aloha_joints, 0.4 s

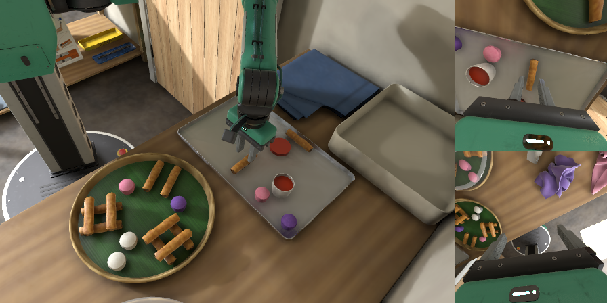R joints 108 31 -90 98 -74 97 -112, 567 -106 1053, 0 0 -100, 0 -100 0, 110. L joints 103 83 -113 109 88 -80 -43, 475 506 843, 0 0 -100, -93 -37 0, 30. Torso joints 548. Base. Camera 889 240 1475, -54 28 -79, 38 92 6
[1.798, 1.457, -1.964, 1.907, 1.540, -1.400, -0.742, 0.27, 1.878, 0.544, -1.576, 1.708, -1.290, 1.685, -1.963, 1.00, 0.548, 0.000, 0.000, 0.000]

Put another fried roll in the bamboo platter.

[1.794, 1.467, -1.962, 1.908, 1.538, -1.399, -0.751, 0.27, 1.878, 0.544, -1.576, 1.708, -1.290, 1.685, -1.962, 1.00, 0.548, 0.000, 0.000, 0.000]
